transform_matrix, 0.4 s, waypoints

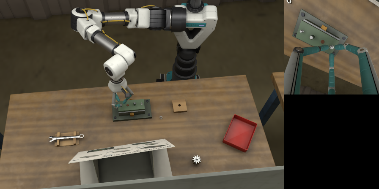R 486 -369 99, 0 0 -100, 12 -99 0, 20, tips 0 -16 200, 14 8 200, -15 9 200. Base. Camera 1268 -207 1423, -53 -4 -85, -4 100 -2
matrix: 0.993 0.120 0.000 0.486 0.120 -0.993 0.000 -0.369 0.000 0.000 -1.000 0.099; gripper: 0.020; thumb: 0.000 -0.016 0.200; index: 0.014 0.008 0.200; middle: -0.015 0.009 0.200
base: 0.000 0.000 0.000

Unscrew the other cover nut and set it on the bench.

matrix: 0.993 0.121 0.000 0.485 0.121 -0.993 0.000 -0.370 0.000 0.000 -1.000 0.075; gripper: 0.021; thumb: 0.000 -0.017 0.200; index: 0.015 0.008 0.200
base: 0.000 -0.001 0.000
